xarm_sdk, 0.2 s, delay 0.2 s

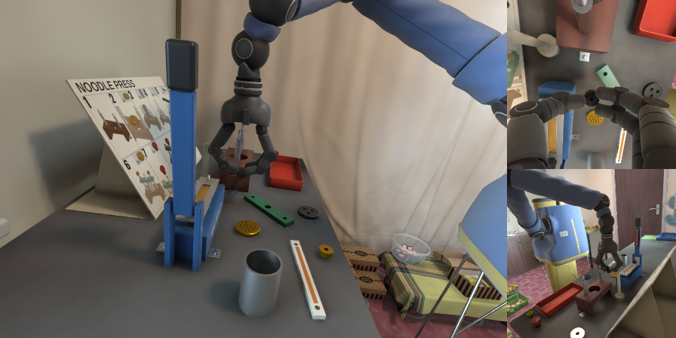R 676 -80 92, -3 -1 -100, -96 -29 4, 14, tips 0 -21 159, 15 16 160, -15 16 160. Base. Camera 525 463 316, 21 -91 -36, -96 -26 12
arm.set_servo_cartesian([676.0, -79.6, 91.6, 177.9, -0.1, -73.0])
arm.set_gripper_position(78)
arm.move_thumb(0.0, -20.7, 158.5)
arm.move_index(15.2, 15.7, 160.3)
arm.move_middle(-15.2, 15.8, 160.3)
base.move(0.0, 0.0, 0.0)

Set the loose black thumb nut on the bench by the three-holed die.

arm.set_servo_cartesian([606.5, -138.1, 56.9, 177.8, -0.4, -75.4])
arm.set_gripper_position(0)
arm.move_thumb(0.0, -15.8, 156.4)
arm.move_index(15.2, 10.9, 158.0)
arm.move_middle(-15.2, 11.0, 158.1)
